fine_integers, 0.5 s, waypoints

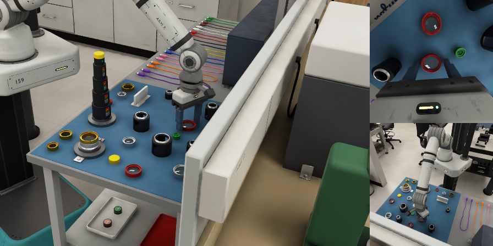R 638 270 19, 0 0 -100, -7 -100 0, 65. Base. Camera 1400 -607 732, -56 64 -52, 72 69 6
63834,27038,1936,31357,-1079,35,6542,0,0,0

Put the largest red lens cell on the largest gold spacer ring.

63873,27053,1567,31359,-1065,35,4042,26,0,0
